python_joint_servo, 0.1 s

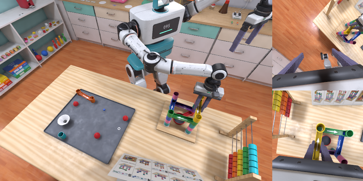R joints 88 5 -82 51 -105 95 97, 608 -79 202, 9 -11 -99, -78 -62 0, 25. L joints 137 32 -122 74 -52 99 -147, 496 245 439, 0 0 -100, 0 -100 0, 128. Torso joints 342. Base. Camera 796 -585 899, -54 30 -78, 50 87 -2
right.servo_j([1.530, 0.091, -1.435, 0.893, -1.833, 1.662, 1.685])
right.gripper.move(0.025)
left.servo_j([2.398, 0.566, -2.122, 1.287, -0.915, 1.727, -2.561])
left.gripper.move(0.128)
torso.move(0.342)
base.move(0.000, 0.000, 0.000)

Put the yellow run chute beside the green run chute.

right.servo_j([1.525, 0.090, -1.437, 0.891, -1.835, 1.657, 1.684])
right.gripper.move(0.038)
left.servo_j([2.397, 0.565, -2.122, 1.284, -0.915, 1.728, -2.562])
